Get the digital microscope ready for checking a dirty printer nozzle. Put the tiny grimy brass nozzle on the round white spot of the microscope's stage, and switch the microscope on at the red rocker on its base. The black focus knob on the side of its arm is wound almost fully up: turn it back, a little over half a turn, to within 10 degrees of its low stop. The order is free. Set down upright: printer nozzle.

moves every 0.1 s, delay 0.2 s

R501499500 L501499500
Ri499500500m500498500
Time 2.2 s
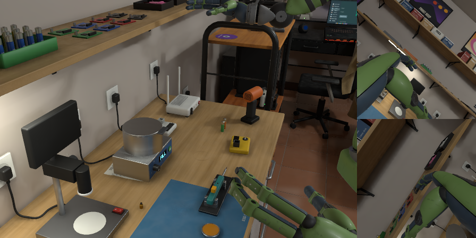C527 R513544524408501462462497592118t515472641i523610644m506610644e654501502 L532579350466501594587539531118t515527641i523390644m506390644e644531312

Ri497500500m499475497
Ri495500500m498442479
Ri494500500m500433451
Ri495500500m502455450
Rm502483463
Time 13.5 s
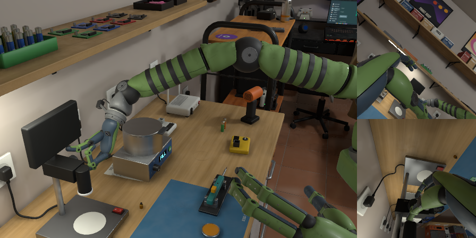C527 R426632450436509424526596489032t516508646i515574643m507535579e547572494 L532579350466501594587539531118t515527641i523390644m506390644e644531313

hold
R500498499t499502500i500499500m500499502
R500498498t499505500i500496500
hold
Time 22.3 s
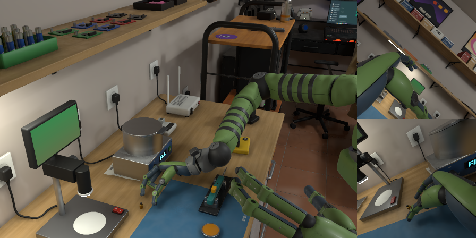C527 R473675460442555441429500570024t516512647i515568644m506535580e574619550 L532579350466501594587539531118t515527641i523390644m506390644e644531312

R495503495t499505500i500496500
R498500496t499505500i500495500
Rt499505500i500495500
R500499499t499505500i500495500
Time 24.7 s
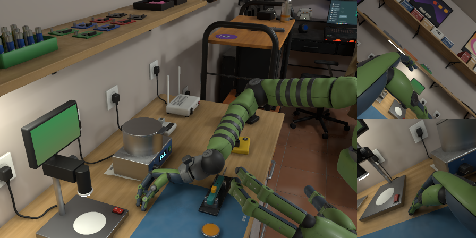C527 R469677456441555441429500570003t517525647i515551644m506536575e572622547 L532579350466501594587539531118t515527641i523390644m506390644e644531312

R473465482e478479481
R457476472e469491465
R448487467e466498456
R444495464e465501449
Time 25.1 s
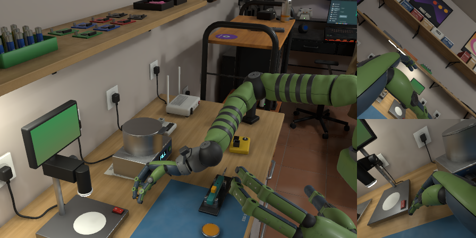C527 R461666452441555440429500570003t516525647i515551644m506536575e566614543 L532579350466501594587539531118t515527641i523390644m506390644e644531312

R444499464e467503445
R449504467e472507446
R457510473t498503500i501496498m500499497e478511451
R473516482
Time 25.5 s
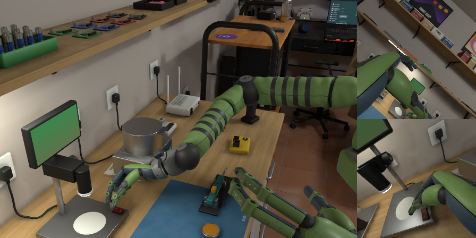C527 R444665441441555440429500570003t516525647i515551644m506536575e555615525 L532579350466501594587539531118t515527641i523390644m506390644e644531312

R487518492
R497515498
R501510500
R502505500
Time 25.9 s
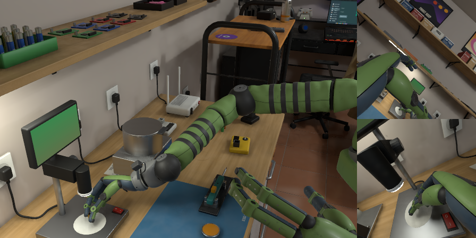C527 R435671435441555441429500570003t516525647i516551644m506535574e552619517 L532579350466501594587539531118t515527641i523390644m506390644e644531313

hold
R501500501
hold
hold
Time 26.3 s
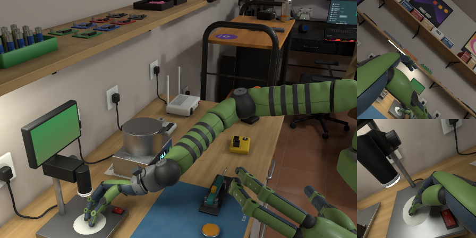C527 R435672435441555440429500570003t516525647i516551644m506535574e552620516 L532579350466501594587539531118t515527641i523390644m506390644e644531312

R501499500t499502500i500498499m500500499
R501498500t500501500i500501500m500500499
Rt500499500m500500499
Rt500498500i500501500m500500499
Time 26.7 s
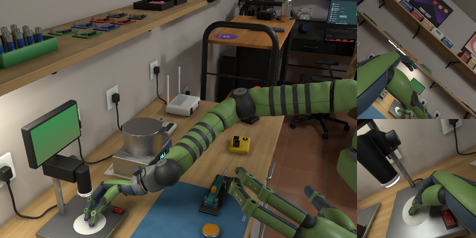C527 R435672435441555441429500570004t516525647i516552644m506535574e552620516 L532579350466501594587539531118t515527641i523390644m506390644e644531312

Rt499497500i500502500
R502497501t499497500i500503500
R510491508t499491500i500511500m500499502
R520483516t499486500i500516500m501499504
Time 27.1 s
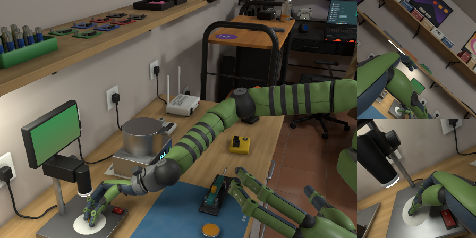C527 R435672435441555441429500570007t516523647i516554644m506535574e552620516 L532579350466501594587539530118t515527641i523390644m506390644e644531312

R534473520t499482499i500518500m501499504e514485537
R546466519t499482498i500518500e518480543
R554462513t498486497i499514499m500500503e519478541
R557461509t499493498e519474538
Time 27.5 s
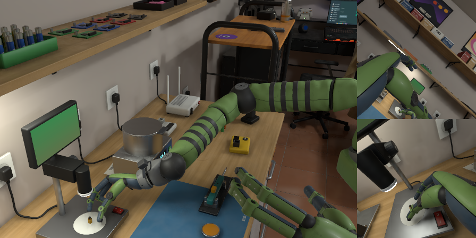C527 R442667440441555441429500571031t517507647i516573644m506533578e556615527 L532579350466501594587539530118t515527641i523390644m506390644e644531312

R552465506t499499499m500500502e517477531
R543471505e513481522
R527482503
R514491501
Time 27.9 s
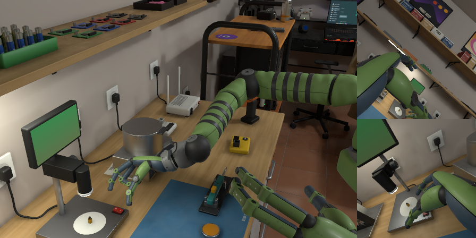C527 R460654443441555441429500571046t515498645i515584643m506534580e562607539 L532579350466501594587539530118t515527641i523390644m506390644e644531312

hold
hold
hold
hold
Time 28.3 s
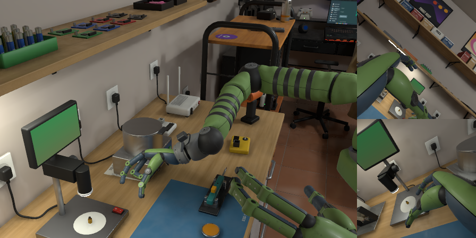C527 R465651444441555441429500570045t515499645i515584643m507534580e563606541 L532579350466501594587539530118t515527641i523390644m506390644e644531312

hold
hold
R501498500
hold
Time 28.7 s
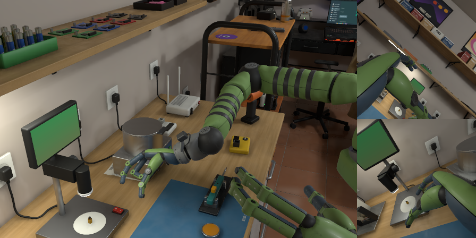C527 R465651444441555441429500570045t515499645i515584643m507534580e563605541 L532579350466501594587539530118t515527641i523390644m506390644e644531312

hold
R501499500
hold
hold
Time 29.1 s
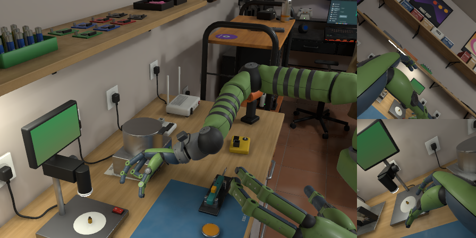C527 R465651444441555441429500570045t515499645i515584643m507534580e563605541 L532579350466501594587539531118t515527641i523390644m506390644e644531312

hold
hold
hold
hold
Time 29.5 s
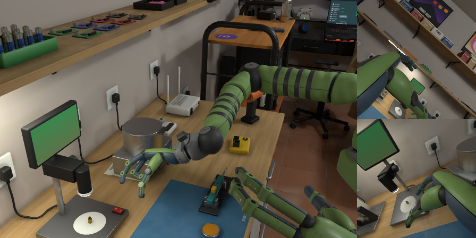C527 R465651444441555441429500570045t515499645i515584643m507534580e563605541 L532579350466501594587539531118t515527641i523390644m506390644e644531312

done
